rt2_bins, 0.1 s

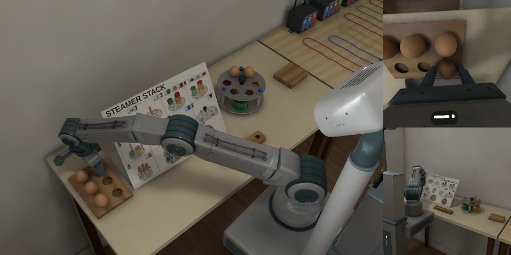R 659 333 39, 0 -18 -98, 100 -6 1, 54. Base. Camera -162 700 1187, 46 -48 -75, -72 -70 0

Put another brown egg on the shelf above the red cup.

0 128 128 128 128 128 128 129 128 128 128
